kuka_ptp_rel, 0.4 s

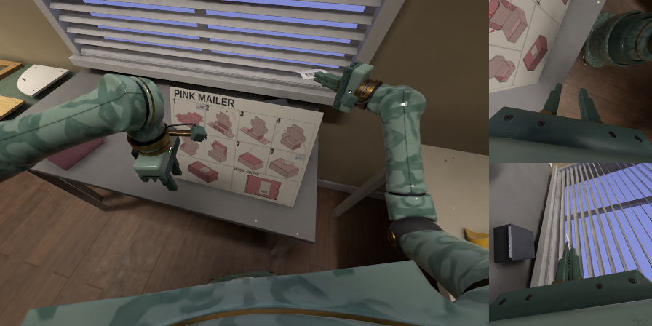R joints 27 25 6 104 85 -60 -109, 619 -275 272, 83 54 -13, 11 8 99, 0. L joints 78 38 -74 123 128 -128 31, 380 139 180, -7 1 -100, -99 12 7, 33. Torso joints 300. Base. Head -6 56. Camera 151 -8 564, 56 -6 -83, -11 -99 0

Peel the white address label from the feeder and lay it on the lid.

R: PTP_REL {A1 5.65, A2 2.89, A3 -0.02, A4 14.01, A5 -12.56, A6 -10.62, A7 28.14}
R: GRIP(0.0)
L: PTP_REL {A1 -0.06, A2 0.00, A3 0.00, A4 0.01, A5 -0.07, A6 0.01, A7 -0.01}
